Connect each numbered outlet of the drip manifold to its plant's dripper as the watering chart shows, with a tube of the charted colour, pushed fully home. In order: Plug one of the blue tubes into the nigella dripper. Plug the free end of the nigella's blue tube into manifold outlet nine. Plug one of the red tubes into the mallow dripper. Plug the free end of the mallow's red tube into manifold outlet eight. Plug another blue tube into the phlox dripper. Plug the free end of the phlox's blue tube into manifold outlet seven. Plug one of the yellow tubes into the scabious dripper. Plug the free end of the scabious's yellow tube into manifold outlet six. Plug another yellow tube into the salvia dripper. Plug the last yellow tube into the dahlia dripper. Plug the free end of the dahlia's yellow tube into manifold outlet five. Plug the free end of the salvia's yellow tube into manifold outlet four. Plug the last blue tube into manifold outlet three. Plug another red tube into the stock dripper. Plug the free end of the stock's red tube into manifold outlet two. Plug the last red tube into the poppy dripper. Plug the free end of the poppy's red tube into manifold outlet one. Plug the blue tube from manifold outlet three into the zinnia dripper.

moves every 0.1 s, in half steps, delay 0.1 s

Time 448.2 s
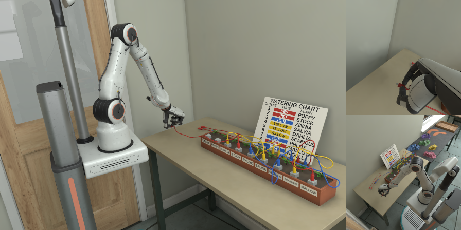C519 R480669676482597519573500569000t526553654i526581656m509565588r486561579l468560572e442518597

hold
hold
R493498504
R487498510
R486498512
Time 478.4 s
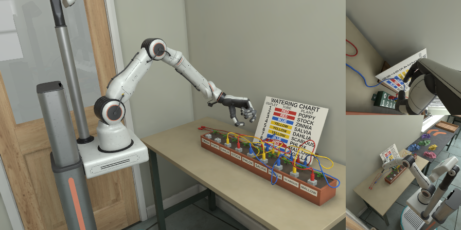C519 R588652625532580450593483532016t524541655i524594656m509561605r486557594l469555585e472536600

R450492557534474499500
R454498553531476502500
R457500553530478504500
R458502552528478505500
R460502550526478508500
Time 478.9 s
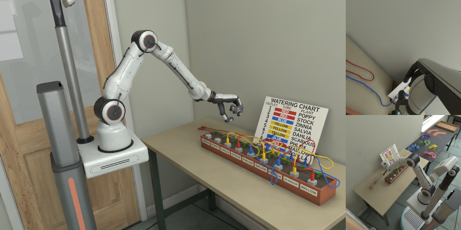C519 R576651644542589484583470547015t524541655i524593657m509561605r486557594l469555585e464527595

R460502550526478511500
R461502552526478511500
R463502550524478512500
R464502549521478515500
R461502549522478518500
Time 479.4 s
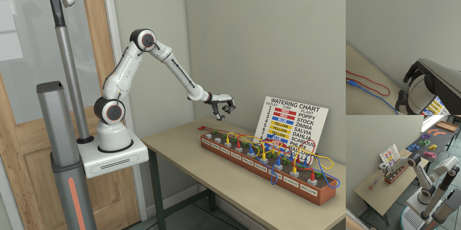C519 R566652660536593511575465556015t524541655i524593657m509561605r486557594l469555585e463526593

R461502552519478521500
R461502554516478521500
R464504554513480524500
R463510553512480525500
R464518554509480525500
